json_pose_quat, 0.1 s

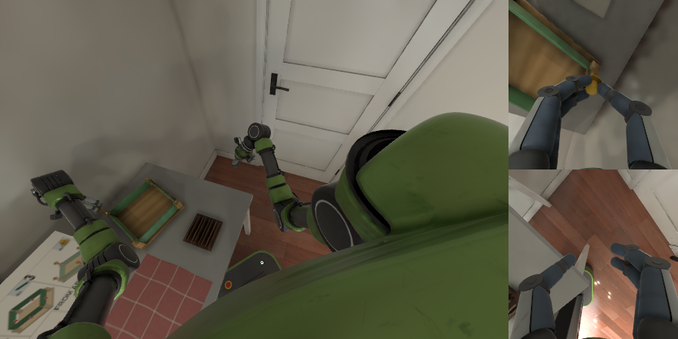R 570 -236 931, 23 0 -97, 9 -100 2, 50, tips 0 -34 146, 12 33 147, -12 33 147. L 666 445 945, -4 -5 -100, 53 85 -6, 7, tips 0 13 145, 12 -10 146, -12 -12 146. Base. Camera 96 -34 1656, 47 -27 -84, -50 -87 0
{"right": {"position": [0.570, -0.236, 0.931], "rotation": [0.007, 0.992, 0.045, 0.115], "gripper": 0.050, "thumb": [0.000, -0.034, 0.146], "index": [0.012, 0.033, 0.147], "middle": [-0.012, 0.033, 0.147]}, "left": {"position": [0.666, 0.445, 0.945], "rotation": [0.010, -0.274, -0.961, 0.030], "gripper": 0.007, "thumb": [0.000, 0.013, 0.145], "index": [0.012, -0.010, 0.146], "middle": [-0.012, -0.012, 0.146]}, "base": [0.000, 0.000, 0.000]}

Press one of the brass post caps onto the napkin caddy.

{"right": {"position": [0.571, -0.236, 0.931], "thumb": [0.000, -0.035, 0.146], "index": [0.012, 0.033, 0.146], "middle": [-0.012, 0.033, 0.146]}, "left": {"position": [0.665, 0.445, 0.912], "rotation": [0.006, -0.273, -0.962, 0.029], "gripper": 0.000, "thumb": [0.000, 0.001, 0.140], "index": [0.012, 0.000, 0.143], "middle": [-0.012, -0.003, 0.142]}}
